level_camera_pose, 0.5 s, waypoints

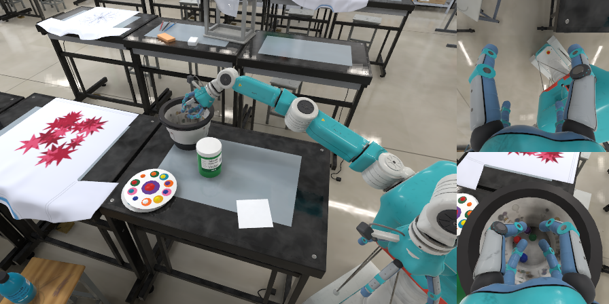R -153 614 891, -75 66 -1, 47 54 70, 32, tips 0 -22 123, 23 0 122, 0 23 122, -22 0 122. L 321 514 218, 0 100 0, -47 0 88, 126, tips 0 73 123, 73 0 123, 0 -73 123, -73 0 123. Camera 1563, 1 68 73, 100 -1 0
R462654473425566499547554570032t500500500i500500500m500500500r500500500 L580628304500600500453500588126t500500500i500500500m500500500r500500500

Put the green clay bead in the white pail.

R464649473425566499547554570043t500494501i505500500m500505500r494500501
